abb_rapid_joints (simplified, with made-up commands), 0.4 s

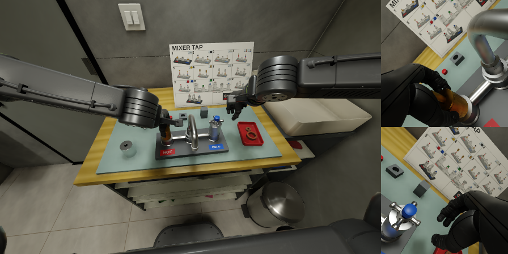R joints 138 56 -125 133 76 -67 78, 447 -189 143, 0 0 -100, 100 -1 0, 20, tips 13 23 105, 20 56 105, 5 56 105, -8 34 55, -18 33 50. L joints 127 30 -118 131 69 -65 100, 436 51 99, 0 0 -100, -99 11 0, 32, tips 12 -17 105, 20 -61 105, 5 -61 105, -8 -33 55, -18 -33 50. Torso joints 626. Base. Head -6 48. Camera 132 -9 445, 67 -7 -74, -10 -99 0
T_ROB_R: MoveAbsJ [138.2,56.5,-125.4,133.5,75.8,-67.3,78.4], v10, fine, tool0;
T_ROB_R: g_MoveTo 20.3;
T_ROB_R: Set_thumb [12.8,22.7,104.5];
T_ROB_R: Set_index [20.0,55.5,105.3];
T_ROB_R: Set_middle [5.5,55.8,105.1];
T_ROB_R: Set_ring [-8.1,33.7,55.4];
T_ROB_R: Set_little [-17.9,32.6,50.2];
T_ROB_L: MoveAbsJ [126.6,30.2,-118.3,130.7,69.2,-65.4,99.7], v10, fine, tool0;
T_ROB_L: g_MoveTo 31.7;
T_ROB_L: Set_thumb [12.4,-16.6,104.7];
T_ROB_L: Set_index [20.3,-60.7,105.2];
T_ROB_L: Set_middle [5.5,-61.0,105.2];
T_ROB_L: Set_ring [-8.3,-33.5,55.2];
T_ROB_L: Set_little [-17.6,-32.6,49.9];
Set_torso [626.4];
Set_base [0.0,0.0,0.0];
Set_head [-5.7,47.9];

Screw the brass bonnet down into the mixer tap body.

T_ROB_R: MoveAbsJ [138.2,56.5,-125.4,133.5,75.7,-67.3,78.4], v10, fine, tool0;
T_ROB_R: Set_thumb [13.3,22.8,104.8];
T_ROB_R: Set_index [19.9,56.0,105.1];
T_ROB_R: Set_middle [5.5,55.6,105.1];
T_ROB_R: Set_ring [-8.1,33.8,55.5];
T_ROB_R: Set_little [-17.7,32.7,50.0];
T_ROB_L: MoveAbsJ [125.1,40.7,-120.7,127.7,78.6,-41.6,49.6], v150, fine, tool0;
T_ROB_L: g_MoveTo 14.9;
T_ROB_L: Set_thumb [13.6,-28.3,101.9];
T_ROB_L: Set_index [19.5,-56.1,104.5];
T_ROB_L: Set_middle [5.3,-56.7,103.5];
T_ROB_L: Set_ring [-8.3,-34.5,53.2];
T_ROB_L: Set_little [-18.0,-32.8,49.4];
